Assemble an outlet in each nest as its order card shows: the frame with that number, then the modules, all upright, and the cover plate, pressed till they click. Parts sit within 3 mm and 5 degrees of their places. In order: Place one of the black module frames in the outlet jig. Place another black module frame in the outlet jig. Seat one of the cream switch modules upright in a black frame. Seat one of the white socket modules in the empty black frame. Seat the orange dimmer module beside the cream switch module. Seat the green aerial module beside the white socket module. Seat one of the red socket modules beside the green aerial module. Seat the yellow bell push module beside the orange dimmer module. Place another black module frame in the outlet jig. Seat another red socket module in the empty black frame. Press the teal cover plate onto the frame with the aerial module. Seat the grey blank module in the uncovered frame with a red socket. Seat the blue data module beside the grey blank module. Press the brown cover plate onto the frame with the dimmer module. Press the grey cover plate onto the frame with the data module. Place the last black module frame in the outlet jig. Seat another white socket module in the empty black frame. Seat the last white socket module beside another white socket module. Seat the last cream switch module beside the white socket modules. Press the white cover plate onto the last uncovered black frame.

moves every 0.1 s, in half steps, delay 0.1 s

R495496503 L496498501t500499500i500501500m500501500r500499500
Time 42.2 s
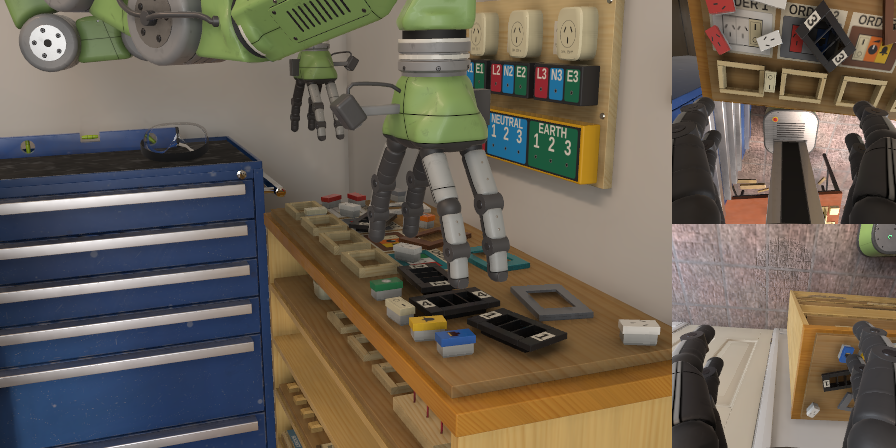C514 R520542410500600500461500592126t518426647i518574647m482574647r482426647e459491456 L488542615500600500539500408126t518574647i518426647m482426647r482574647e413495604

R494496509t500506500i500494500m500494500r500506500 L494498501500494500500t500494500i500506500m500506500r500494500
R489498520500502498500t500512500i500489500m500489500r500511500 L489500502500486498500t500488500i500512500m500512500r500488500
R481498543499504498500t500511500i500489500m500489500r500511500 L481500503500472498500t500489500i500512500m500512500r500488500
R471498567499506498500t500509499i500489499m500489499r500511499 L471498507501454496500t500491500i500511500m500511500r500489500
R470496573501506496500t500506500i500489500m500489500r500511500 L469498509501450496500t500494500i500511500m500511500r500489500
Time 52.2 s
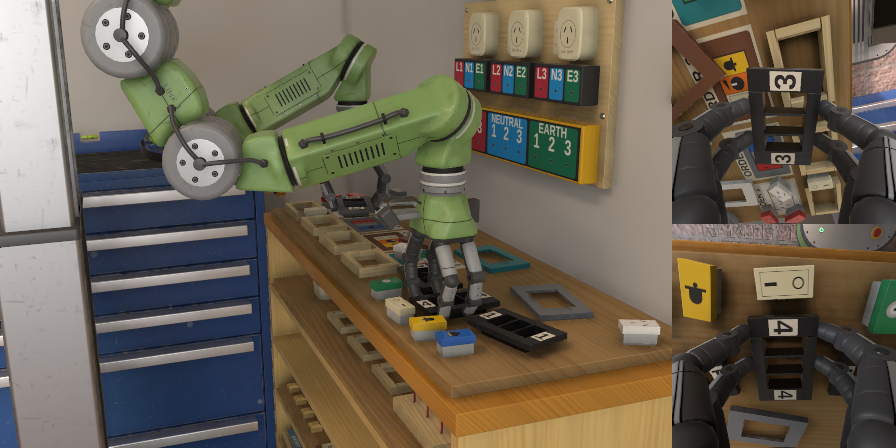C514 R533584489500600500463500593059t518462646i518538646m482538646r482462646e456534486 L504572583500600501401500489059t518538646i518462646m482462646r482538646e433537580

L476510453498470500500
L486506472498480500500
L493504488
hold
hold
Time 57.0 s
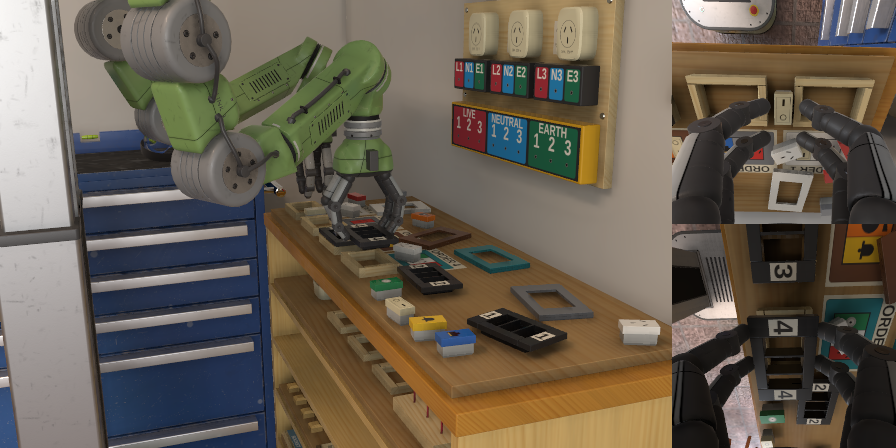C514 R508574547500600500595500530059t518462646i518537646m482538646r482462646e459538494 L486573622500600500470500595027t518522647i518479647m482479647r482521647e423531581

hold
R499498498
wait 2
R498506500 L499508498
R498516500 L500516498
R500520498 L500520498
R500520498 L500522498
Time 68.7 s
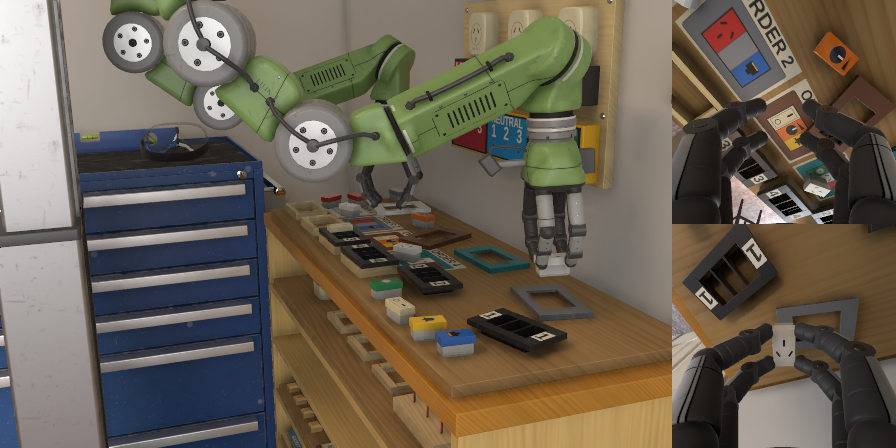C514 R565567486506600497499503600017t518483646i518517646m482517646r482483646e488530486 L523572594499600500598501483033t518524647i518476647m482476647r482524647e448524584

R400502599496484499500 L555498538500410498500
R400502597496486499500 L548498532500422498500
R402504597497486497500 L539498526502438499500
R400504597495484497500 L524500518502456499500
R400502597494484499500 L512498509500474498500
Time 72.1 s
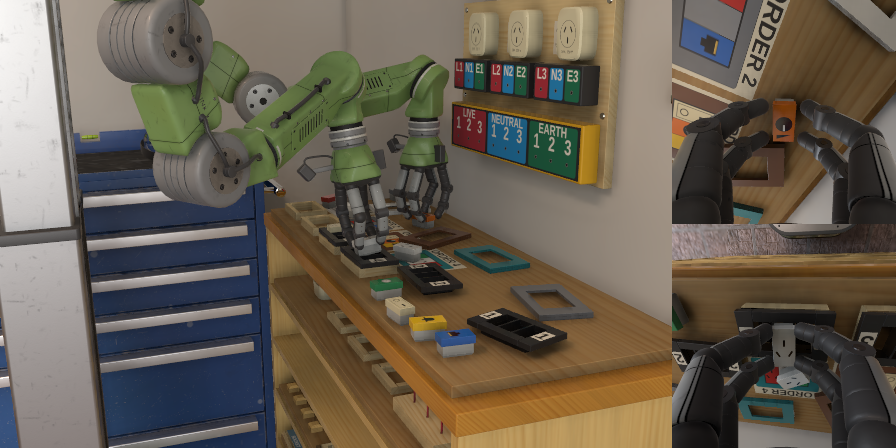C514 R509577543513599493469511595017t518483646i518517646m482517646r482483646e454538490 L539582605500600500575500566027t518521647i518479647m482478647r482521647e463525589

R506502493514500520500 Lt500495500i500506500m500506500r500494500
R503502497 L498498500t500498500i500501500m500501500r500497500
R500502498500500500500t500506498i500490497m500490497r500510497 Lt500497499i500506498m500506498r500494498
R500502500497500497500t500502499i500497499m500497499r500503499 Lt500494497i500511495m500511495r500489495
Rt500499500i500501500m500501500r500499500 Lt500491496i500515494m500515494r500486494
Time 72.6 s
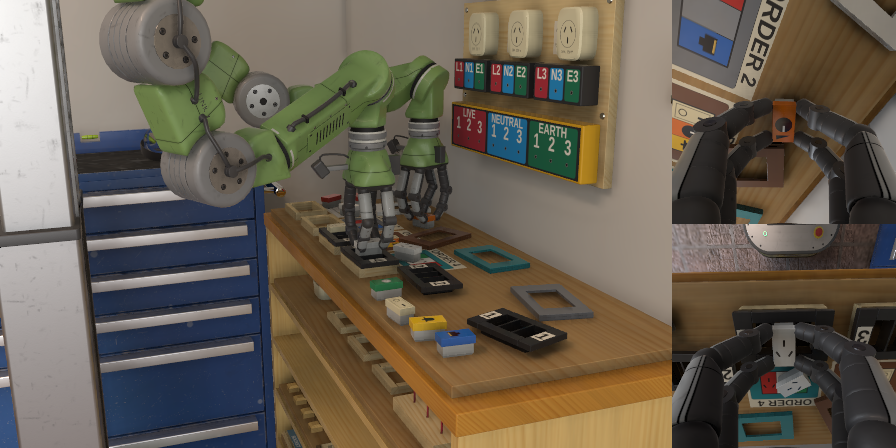C514 R510578542501600502469499595017t518483646i518517646m482517646r482483646e456538490 L539582605500600500575500566020t518518647i518482647m482482647r482517648e463525589

Rt500499500i500501500m500501500r500499500
Rt500498500i500502500m500502500r500498500 Li500513495
Rt500498500i500502500m500502500r500498500
Rt500498500i500502500m500502500r500498500
hold
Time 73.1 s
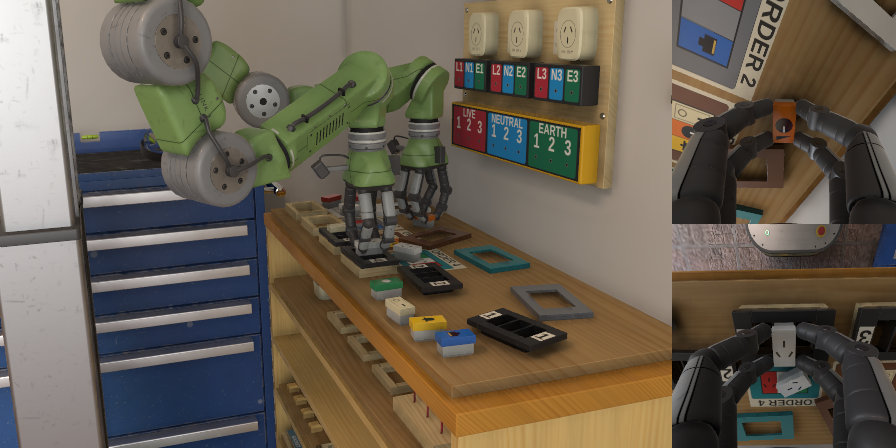C514 R511578542501600501469500595023t518481646i518519646m482519647r482481647e456538491 L539582605500600500575500566017t518517646i518483646m482483646r482517647e463525589

Rt500499500r500499500
Rt500499500i500501500m500501500r500499500
hold
hold
R498484500
R500472500t500503500i500497500m500497500r500503500
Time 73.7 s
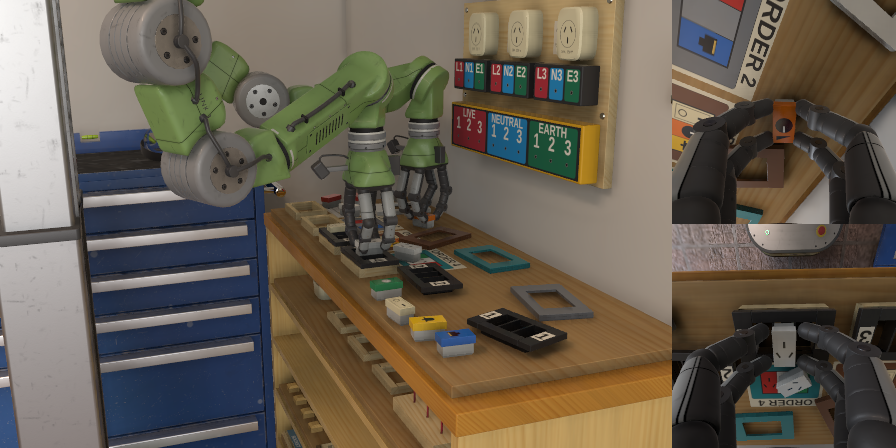C514 R510578542501600501469500595026t518479647i518521647m482521647r482479647e456538491 L539582605500600500575500566017t518517646i518483646m482483646r482517647e463525589

R502476500t500505500i500495500m500495500r500505500
R504488501t500505500r500505500
R508494502t500505500i500495500m500495500r500505500
R510496502t500505500i500495500m500495500r500505500
R510498502500500502500t500505500i500495500m500495500r500505500
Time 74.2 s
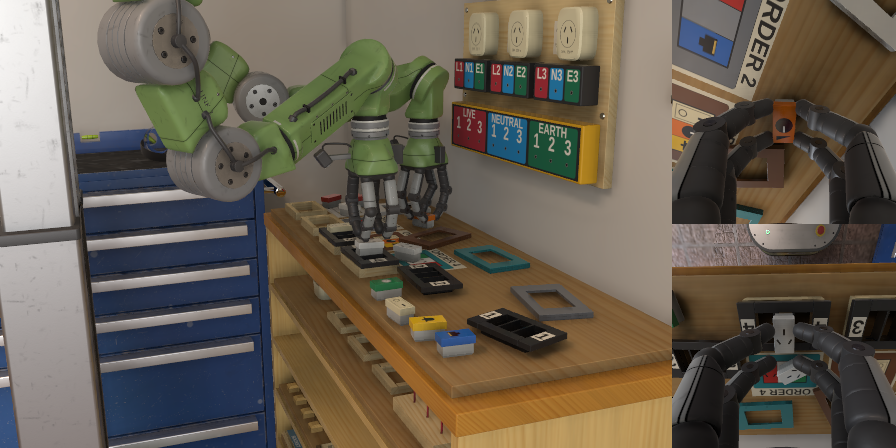C514 R512574543501600501469500595015t518485647i518516647m482516647r482484647e458536492 L539582605500600500575500566017t518517646i518483646m482483646r482517647e463525589

R507498504t500505500i500495500m500495500r500506500
R507498504t500505500i500495500m500495500r500506500
R506500501t500505500i500495500m500495500r500506500
R504502501500502500500t500505500i500495500m500495500r500506500
R500504500t500504500i500495500m500495500
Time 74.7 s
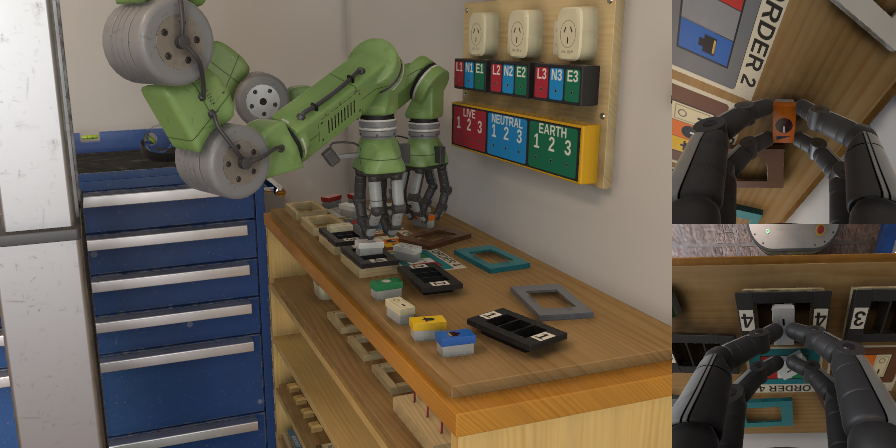C514 R514574544500600500469500595000t518493647i518509647m482509647r482492647e460536494 L539582605500600500575500566017t518517646i518483646m482483646r482517647e463525589

R498508500t500503499i500495498m500495498r500505498
R499512498t500507497i500489495m500489495r500511495
R497520497t500505498i500493497m500493497r500507497
R497528497t500507497i500490496m500489496r500511495
R495530495t500510496i500486494m500485494r500515493
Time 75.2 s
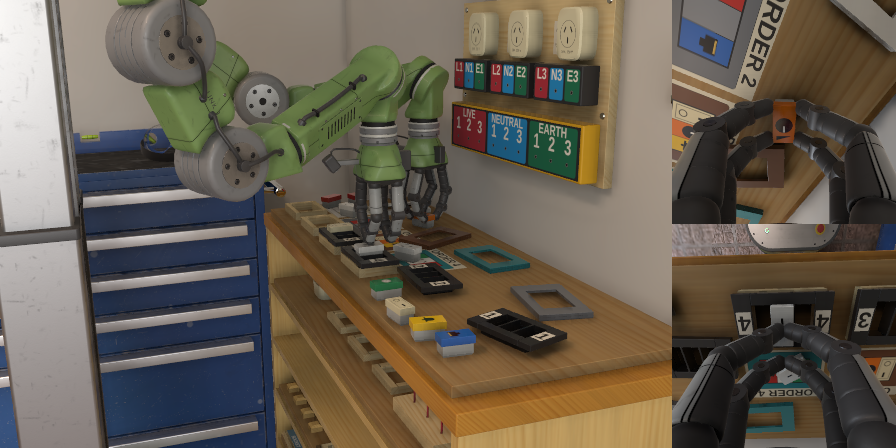C514 R515577544500600500470500595000t518495647i518507646m482507647r482495647e460537494 L539582605500600500575500566017t518517646i518483646m482483646r482517647e463525589

R493534494m500485493
R494534492m500486493
R494538492t500509496
hold
hold
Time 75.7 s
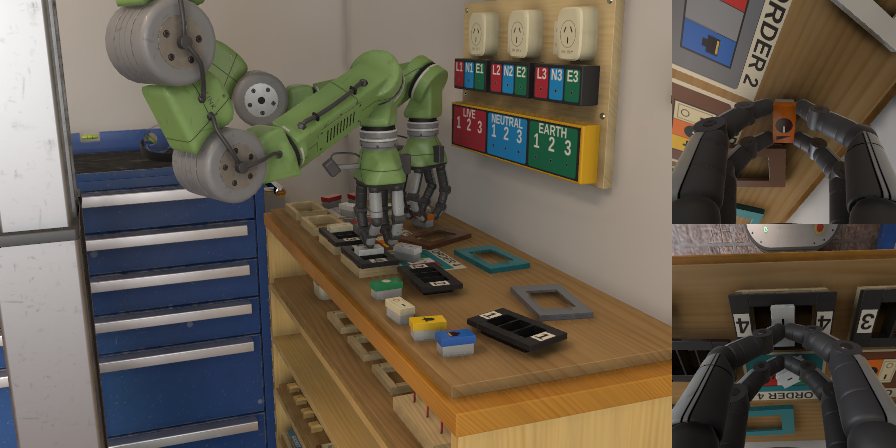C514 R515578544500600501470499595000t518495645i518507646m482506647r482495647e460537494 L539582605500600500575500566017t518517646i518483646m482483646r482517647e464524589

R494538492
hold
R494532492 L502498500
R495510497t500503499i500494498m500494496r500507496 L500492500
R499486498t500490501i500507500m500508499r500492499 L496480499
R498476489t500482501i500517501m500517500r500483500 L497462497
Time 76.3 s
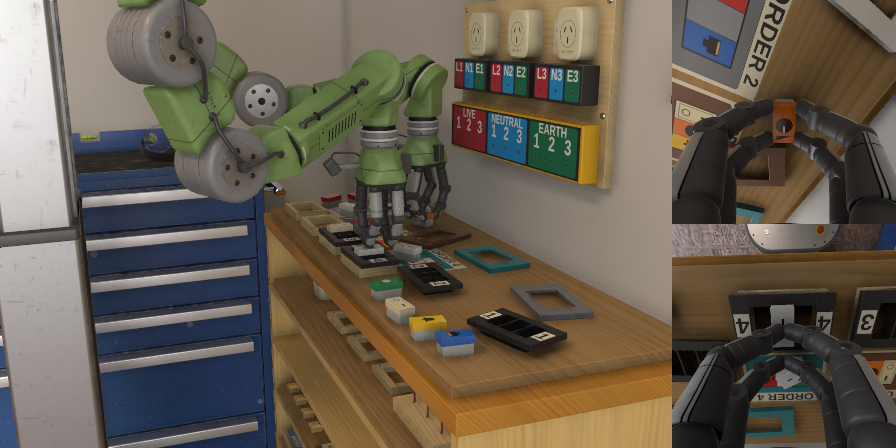C514 R514578544499600500470500595000t518495646i518506646m482506646r482495647e461537494 L539581605500600500575500566017t518517646i518483646m482483646r482517647e463525589

R498474475501498496500t500483501i500517501m500517500r500482500 L493446494500498500500
R494480447 L479444485500488498500
R497484421m500506500 L467452475502478499500
R499490397500498500500 L452472459506462499500
R501498385 L439488446507446498500
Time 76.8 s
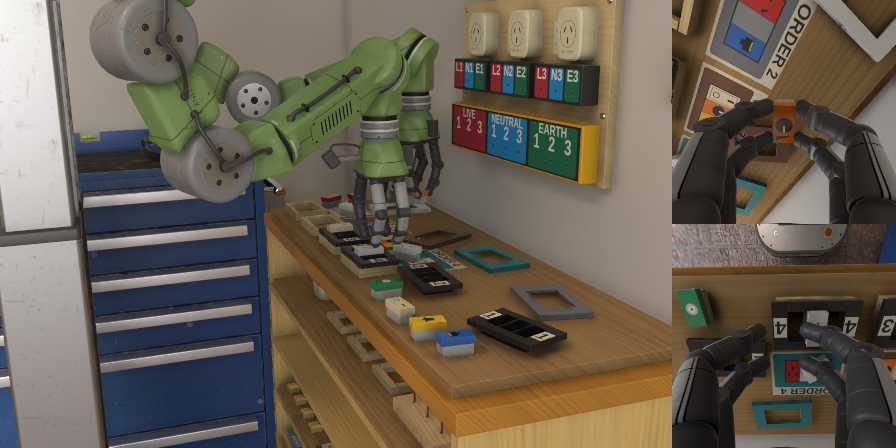C514 R515572531500600501469500595031t518476647i518523647m482524646r482477646e456536489 L534569601502600502567498574017t518517646i518483646m482483646r482517647e460524587

R502502391498498500500 L422498433508432494500
R499500411498498500500 L411500425508424492500
R499500438498498500500e473478493 L406506421508420492500e450520484
R499500463 L409510424507422489500e417528484
R500500484 L421516435505434487500e422522491
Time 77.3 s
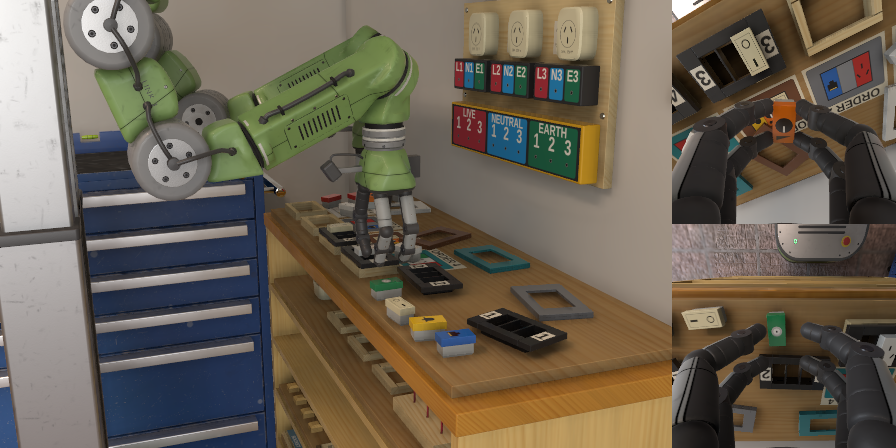C514 R515572507500600501467499594031t518476647i518524647m482524646r482476646e445533484 L513568583504599511507488599017t518517646i518483646m482483646r482517647e440532579

L434520449504448491500
L457516465501462494500
L474514479501478496500
L486508490500490500500
hold
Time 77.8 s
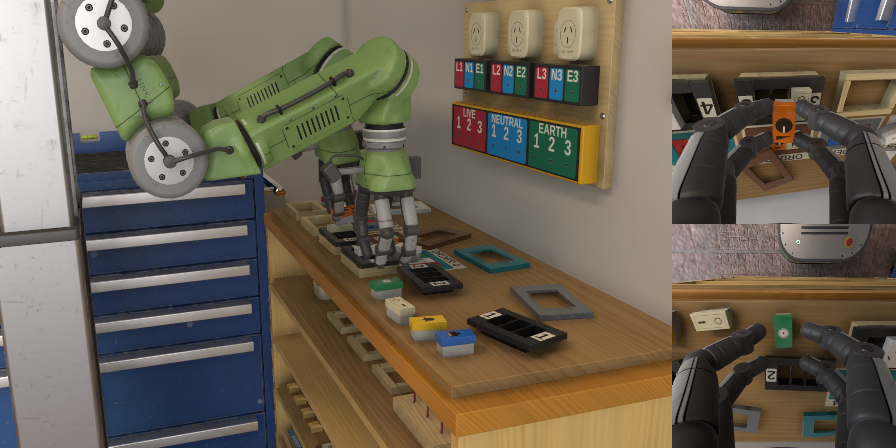C514 R515573506500600500467500594031t518476647i518524647m482524646r482476646e445532484 L500572572507598517470486594017t518517646i518483646m482483646r482517647e425536579

hold
hold
R498508500 L498508500498498500500
R498518500 L500518500
R500522500 L500520502
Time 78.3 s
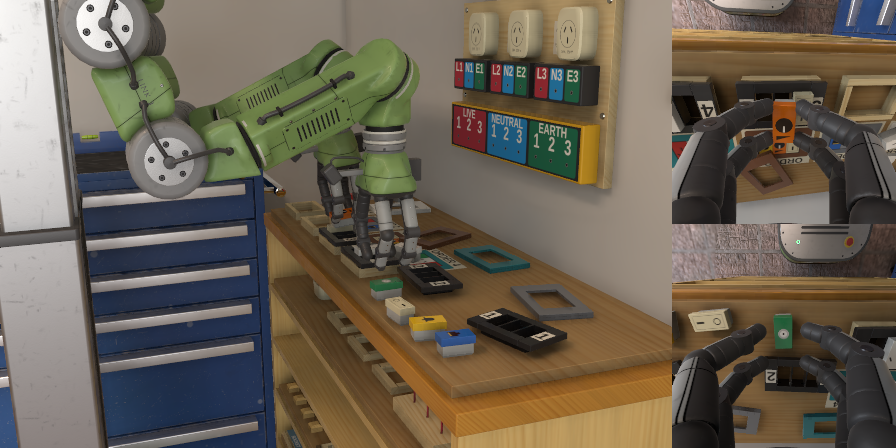C514 R515574506500600500467500594031t518476647i518524647m482524646r482476646e445533484 L500573572506598516469487594017t518517646i518483646m482483646r482517647e425536579

R500522500 L501514504
R500524500 L500510502
R498524500 L498506500
R498520500 L495504497
R498514500t500503500i500497500m500498500r500502500 L493502494498500500500
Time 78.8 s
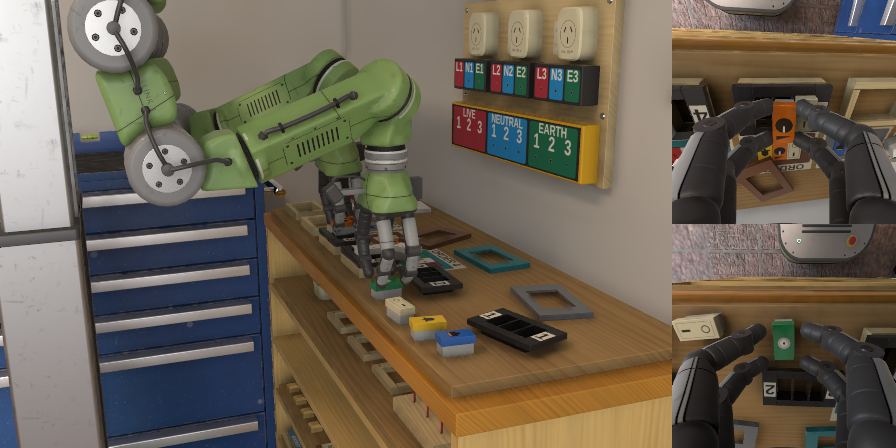C514 R515580506500600500467500594031t518476647i518524647m482524646r482476646e444535483 L500577573506599516469487594017t518517646i518483646m482483646r482517647e424537579

R498510500t500505500i500495500m500496500r500504500 L496502499489500503500
R498506500t500505500r500504500 L501502506477500509500
R498502500t500505500i500495500m500496500r500504500 L502502509475500510500
Rt500505500i500495500m500496500r500504500 L502502507477500509500
Rt500505500i500495500m500496500r500504500 L501500504489500503500
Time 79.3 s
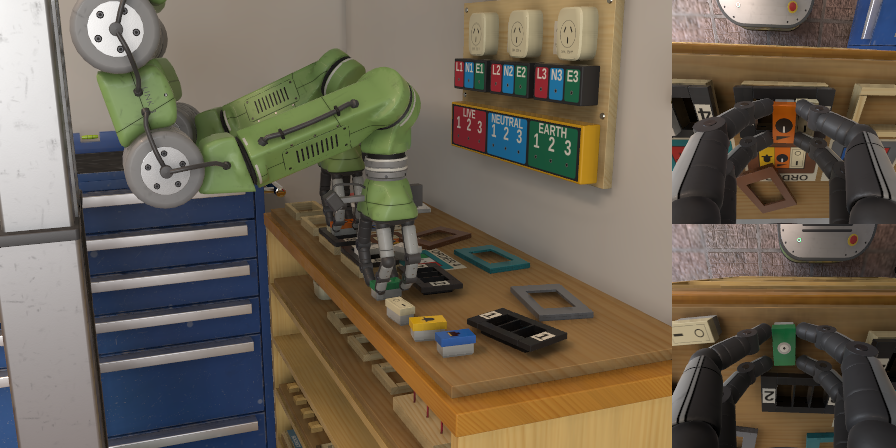C514 R515583506500600500467500594021t518482647i518519647m482520646r482480646e443536483 L500577573501600501469499595017t518517646i518483646m482483646r482516647e426537579

Rt500500499i500500499m500496501r500504501 L498500501500500500500t500494498i500510497m500510497r500490497
Rt500503499i500497499m500499500r500501500 Lt500498499i500503499m500504499r500496499
Rt500506498i500491497m500494498r500506498 Lt500501500i500499500m500499500r500501500
Rt500510497i500486496m500489496r500511496 Lt500501500i500499500m500499500
Rt500511496i500484495m500487495r500513495 Lt500502500i500498500m500499500r500502500
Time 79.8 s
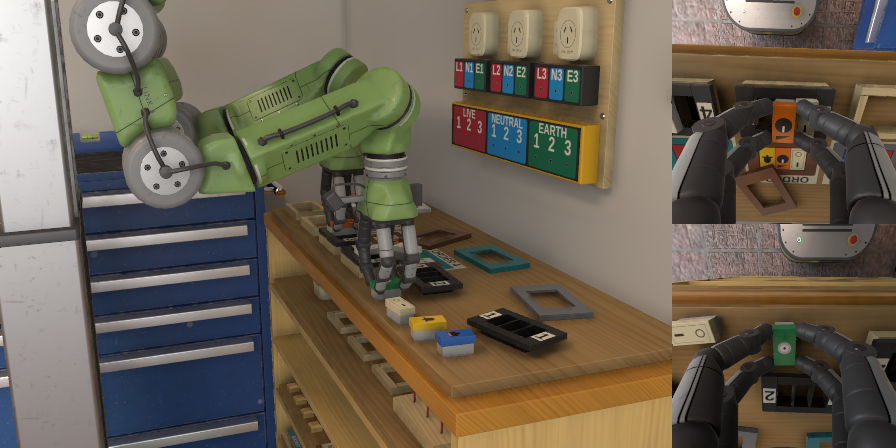C514 R515582506500600500467500594018t518484647i518518647m482518647r482483647e443535483 L500577573500600499469501595020t518518646i518482647m482481647r482517646e427537579

Lt500503500m500498499r500503500
Li500498499r500503500
Lt500501500r500504501
Li500499500m500499500
hold
Lr500503501
hold
Lr500504501
Lt500501500i500499500m500499500r500506501
hold
Lr500506501
L500488502i500499500m500499500
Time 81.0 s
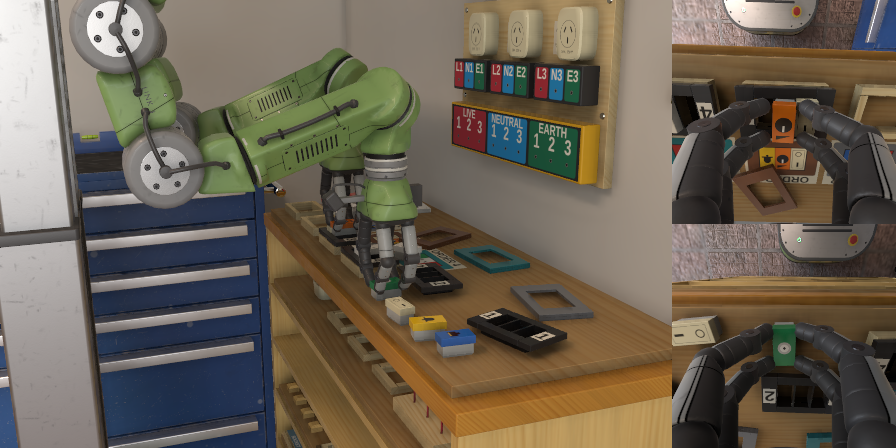C514 R515583506500600500467500594017t518484647i518517647m482517646r482483646e443535483 L500577573500600499469501595027t518521646i518479647m482478646r482522646e427537579

L501476502t500498501i500503500m500502501r500500501
L502478500t500496501i500505500m500504501r500495500
L504488501t500495500i500505500m500505500r500494499
L504496501t500494500i500505500m500506500r500493500
L506498501t500494500i500505500m500506500r500494500
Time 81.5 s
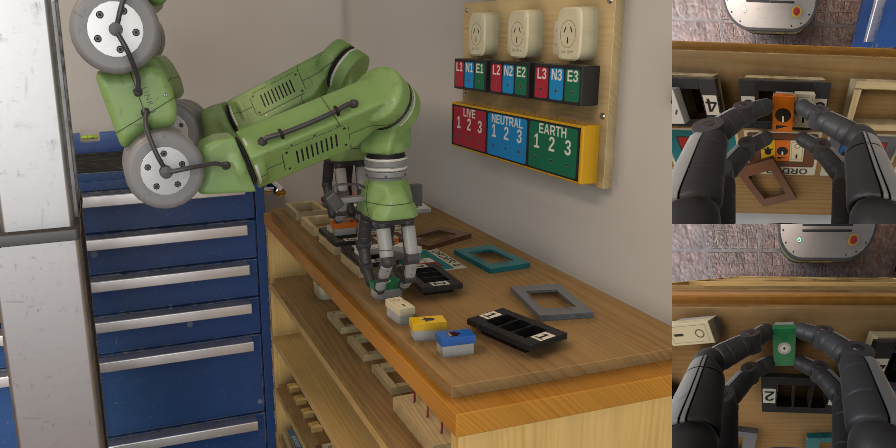C514 R515583506500600500467500594017t518484647i518517647m482517646r482483646e443536483 L501574574500600499469501595019t518517647i518483647m482482647r482520647e428536579

L506496501t500495500i500505500m500506500r500495500
L508496502t500494500i500505500m500506500r500494500
L508498502500502500500t500494500i500506500m500506500r500494500
L506500501t500494500i500506500m500506500r500494500
L506500501t500495500i500506500m500506500r500494500
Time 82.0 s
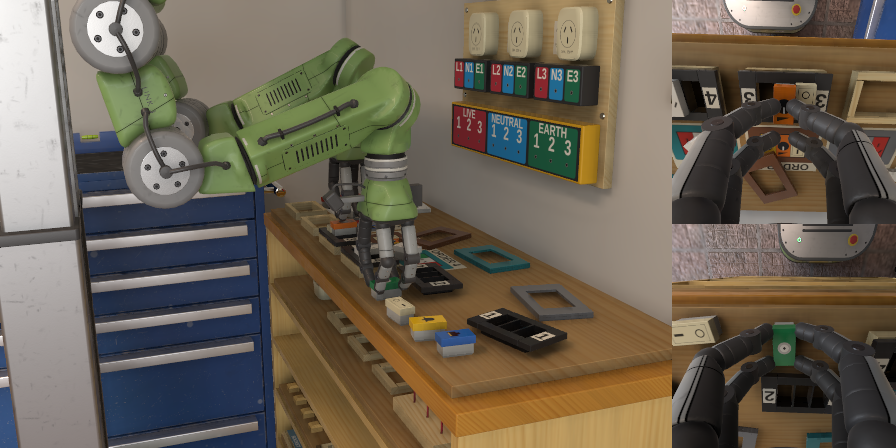C514 R515583506500600500467500594017t518484647i518517647m482517646r482483646e443535483 L504573574500600499470501595002t518508647i518490647m482490647r482512647e431535579

L506500501i500505500m500505500r500494500
L502502500t500497499i500504499m500504499r500496499
Lt500495498i500507497m500506497r500494497
L498506500i500506497m500505497r500495497
L498514501i500507497m500506498r500495498
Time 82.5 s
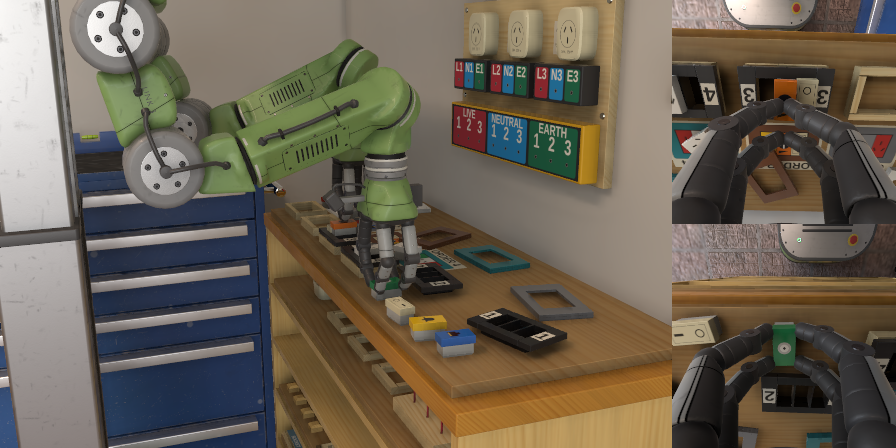C514 R515583506500600500467500594017t518484647i518517647m482517646r482483646e443535483 L505574575500600499470501595000t518506647i518493647m482495647r482507647e432535579

L496520501t500495498m500506498r500494498
L494528501t500492496i500512495m500511495r500490495
L494530501t500490495i500515493m500514493r500486493
L491536502t500489495m500514493r500486493
L491534502
